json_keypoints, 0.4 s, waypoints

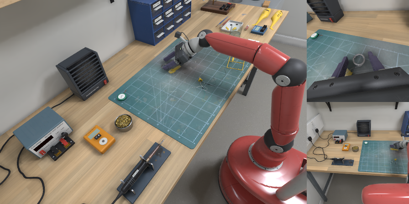R 658 48 25, 69 45 -57, 54 -84 0, 60. Camera 193 639 587, 47 -46 -75, -78 -62 -11
{"arm": {"points": [575.2, -5.7, 93.2, 636.3, 81.4, 24.8, 679.8, 14.3, 24.9]}}

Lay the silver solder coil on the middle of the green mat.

{"arm": {"points": [576.4, -5.0, 87.4, 637.5, 82.0, 18.9, 681.0, 14.8, 19.0]}}
